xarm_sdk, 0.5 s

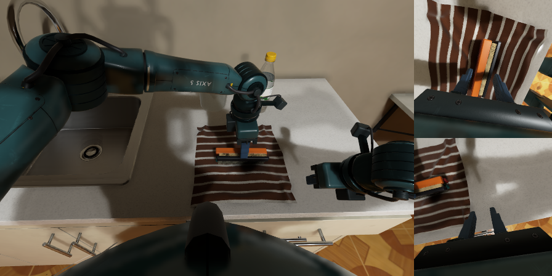R 350 -271 983, 43 0 -90, 0 -100 0, 32. L 462 -100 975, 0 -8 -100, -100 1 0, 47. Base. Head 0 48. Camera 108 0 1403, 67 0 -74, 0 -100 0
right.set_servo_cartesian([350.3, -270.9, 982.5, -179.8, -25.3, -0.1])
right.set_gripper_position(245)
left.set_servo_cartesian([461.7, -100.2, 975.5, -179.9, -4.8, -90.4])
left.set_gripper_position(363)
base.move(0.0, 0.0, 0.0)
head.move(0.1, 48.0)

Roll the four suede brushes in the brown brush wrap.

right.set_servo_cartesian([350.3, -270.8, 982.4, -179.8, -25.3, -0.1])
left.set_servo_cartesian([451.6, -82.9, 988.7, -178.5, -6.3, -82.6])
left.set_gripper_position(340)
base.move(0.2, 0.2, 0.0)
head.move(0.1, 47.9)
